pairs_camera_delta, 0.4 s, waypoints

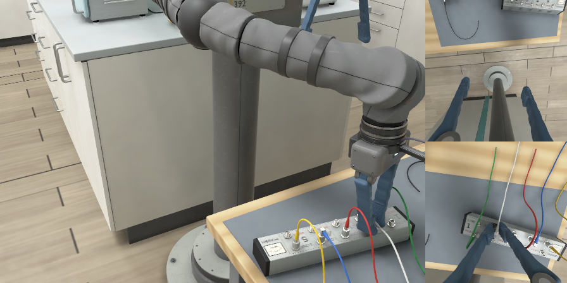R 265 135 721, 7 88 46, -72 36 -59, 10. L 253 -216 901, 1 86 52, -98 11 -17, 124. Camera 546, -1 -86 -52

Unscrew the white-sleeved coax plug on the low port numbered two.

R: position x=+0 y=+0 z=+0 rotation rx=-0.2 ry=-18.6 rz=-11.3 grip=+10 | L: position x=+0 y=+0 z=+0
